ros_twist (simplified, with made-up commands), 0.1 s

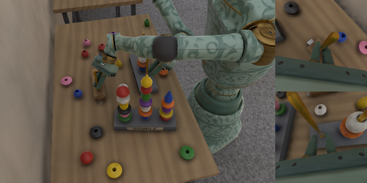R 429 84 94, 62 16 -77, 24 -97 -1, 22. L 678 134 77, 44 47 -76, 72 -69 -1, 9. Base. Camera 529 777 826, -3 -62 -78, -100 6 0

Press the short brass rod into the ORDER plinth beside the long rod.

right_twist: {linear: {x: -0.048, y: -0.168, z: 0.112}, angular: {x: 0.01, y: -0.01, z: -0.16}}
right_gripper: {position: 0.062}
left_twist: {linear: {x: 0.000, y: 0.000, z: 0.000}, angular: {x: 0.00, y: 0.00, z: 0.00}}
left_gripper: {position: 0.000}
cmd_vel: {linear: {x: 0.000, y: 0.000}, angular: {z: 0.00}}
